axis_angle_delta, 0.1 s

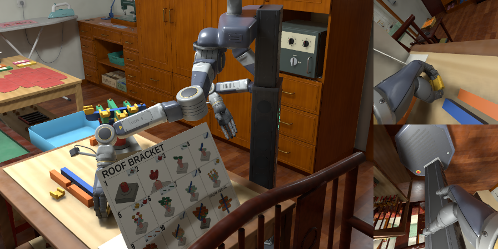R 85 -81 763, -42 90 -13, -31 -27 -91, 96, tips 15 -12 123, 21 106 124, 4 106 125, -13 107 122, -28 104 102. L 285 772 827, -1 2 -100, 35 -94 -2, 31, tips 15 -22 124, 24 -68 126, 6 -69 125, -10 -40 62, -21 -39 56. Base. Camera -324 1762 1606, 28 -87 -40, -95 -30 -3

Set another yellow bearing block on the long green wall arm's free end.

right thumb: 0.0 0.0 0.0
left position: 0.0 -0.1 1.4; rotation: 0.09 -0.66 -0.75 0.7; gripper: 1.7; thumb: 0.2 -1.5 -0.3; index: -0.2 0.9 -0.2; middle: 0.0 0.6 -0.2; ring: 0.0 0.0 -0.2; little: 0.0 0.0 -0.2
base: 0.0 0.0 0.0
